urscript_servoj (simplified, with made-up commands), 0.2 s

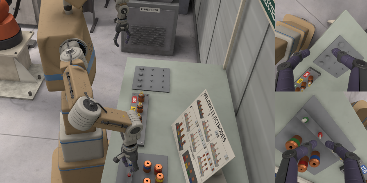R joints 104 90 -135 105 -60 -8 -17, 217 -537 97, 0 0 -100, -50 87 0, 17, tips 0 -17 146, 0 17 146. L joints 112 46 -119 127 -71 4 15, 309 297 221, 0 0 -100, 89 45 0, 49, tips 0 33 146, 0 -33 147. Torso joints 656. Base. Camera 69 -1307 1245, 16 73 -66, 98 -18 4
right: servoj([1.8172, 1.5676, -2.3555, 1.8363, -1.0424, -0.1325, -0.2908])
right: rq_move(221)
right: set_thumb([0.000, -0.017, 0.146])
right: set_index([0.000, 0.017, 0.146])
left: servoj([1.9622, 0.8082, -2.0801, 2.2245, -1.2342, 0.0748, 0.2605])
left: rq_move(155)
left: set_thumb([0.000, 0.033, 0.146])
left: set_index([0.000, -0.033, 0.147])
set_torso([0.656])
set_base([0.000, 0.000, 0.0000])

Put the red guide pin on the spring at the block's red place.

right: servoj([1.8073, 1.5617, -2.3616, 1.8307, -1.0244, -0.1337, -0.2915])
right: rq_move(220)
